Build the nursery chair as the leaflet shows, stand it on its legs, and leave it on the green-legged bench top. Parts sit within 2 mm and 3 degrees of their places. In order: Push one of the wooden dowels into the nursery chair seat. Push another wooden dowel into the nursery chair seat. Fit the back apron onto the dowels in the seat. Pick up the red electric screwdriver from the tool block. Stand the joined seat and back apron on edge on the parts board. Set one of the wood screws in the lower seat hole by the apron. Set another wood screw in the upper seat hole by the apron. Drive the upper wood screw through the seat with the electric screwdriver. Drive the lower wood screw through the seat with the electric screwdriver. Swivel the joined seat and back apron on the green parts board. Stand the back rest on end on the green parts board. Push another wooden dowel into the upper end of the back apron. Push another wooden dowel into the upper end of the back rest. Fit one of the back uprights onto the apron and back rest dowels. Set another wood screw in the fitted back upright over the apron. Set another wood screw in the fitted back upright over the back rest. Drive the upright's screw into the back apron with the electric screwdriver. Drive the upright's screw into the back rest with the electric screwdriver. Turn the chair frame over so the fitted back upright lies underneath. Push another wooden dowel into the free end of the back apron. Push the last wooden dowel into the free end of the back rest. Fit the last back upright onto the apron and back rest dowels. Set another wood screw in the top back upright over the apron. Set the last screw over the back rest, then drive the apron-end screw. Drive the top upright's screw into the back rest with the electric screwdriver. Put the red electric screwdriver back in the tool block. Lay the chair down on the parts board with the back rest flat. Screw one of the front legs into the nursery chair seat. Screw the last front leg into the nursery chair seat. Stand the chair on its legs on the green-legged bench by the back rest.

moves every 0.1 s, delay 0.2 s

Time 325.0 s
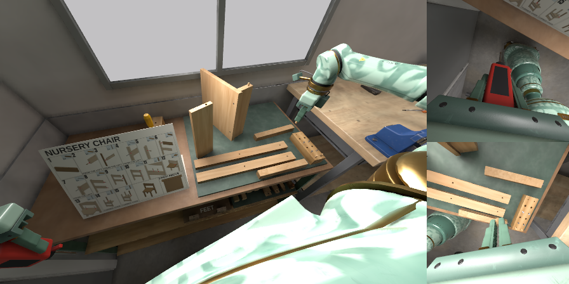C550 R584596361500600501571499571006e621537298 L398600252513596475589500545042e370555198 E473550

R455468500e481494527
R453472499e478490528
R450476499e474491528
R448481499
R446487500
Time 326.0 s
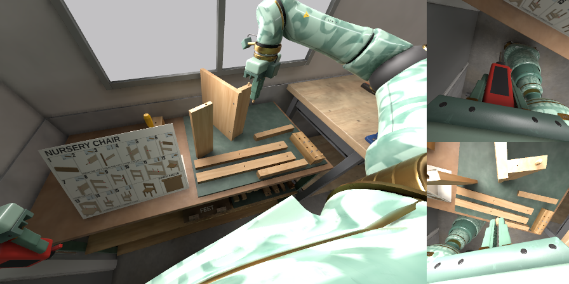C550 R532572360501600501571499571006e594533326 L398600252513596475589500545042e370555198 E473550

R445498499
R446498499
R453498499
R462498500
R477499500
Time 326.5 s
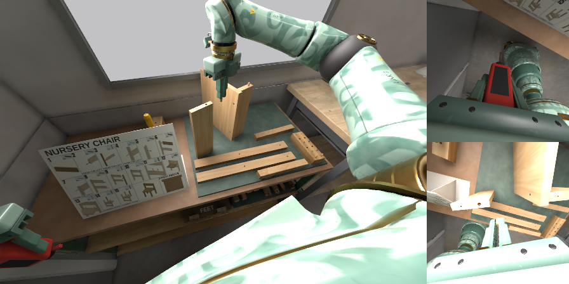C550 R503572360501600500571499571006e570531335 L398600252513596475589500545042e370555198 E473550

R489500500
hold
hold
hold
hold
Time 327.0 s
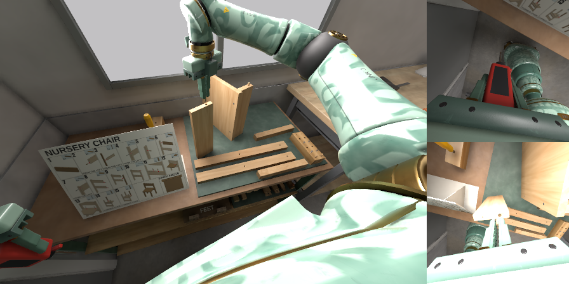C550 R492571360501600501571499571006e559530336 L398600252513596475589500545042e370555197 E473550

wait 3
R503505502502500502500
R504510504505500504500
R503510503505500503500
R502506500
R501504498
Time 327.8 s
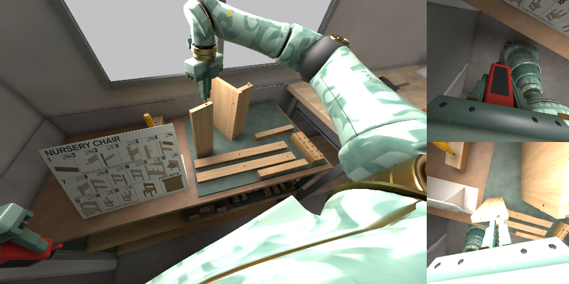C550 R493573361498600504571499571006e562533336 L398600252513596475589500545042e370555197 E473550

R501504498
R501504500
R501505501
hold
hold
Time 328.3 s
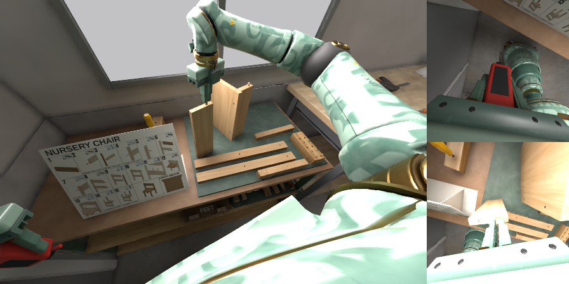C550 R493576361497600506571498571006e563535337 L398600252513596475589500545042e370555198 E473550

hold
hold
R501500500500500500509
R501499500
hold
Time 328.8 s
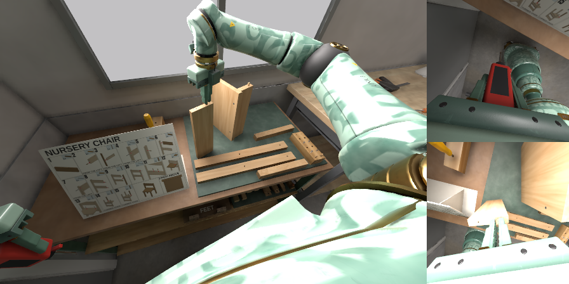C550 R493577361497600506571498571006e563535337 L398600252513596475589500545042e370555198 E473550

R500497500
R500490500
R499484500
R500487500
R500494499
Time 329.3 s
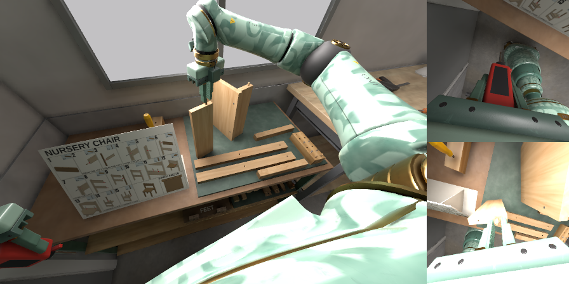C550 R493574361497600506571498571015e563534336 L398600252513596475589500545042e370555197 E473550

hold
R500500499500500500485
hold
hold
hold
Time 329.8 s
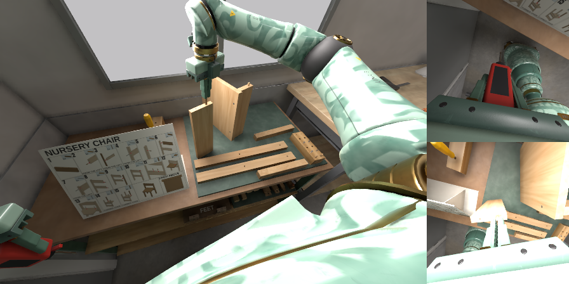C550 R493572361497600506571498571000e562532336 L398600252513596475589500545042e370555197 E473550

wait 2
R501500500
R501504500
R501509500
R501511500
R501512500
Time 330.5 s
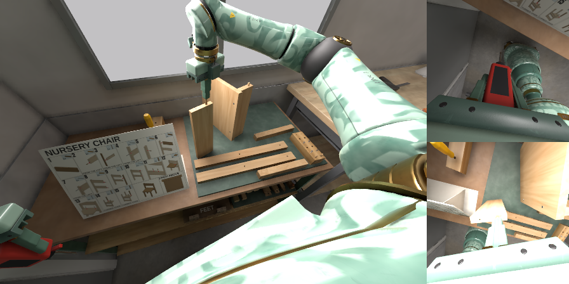C550 R493573361497600506571498571000e562532336 L398600252513596475589500545042e370555198 E473550

R501514500
R501516500
R501519501
R501520501
R501519501
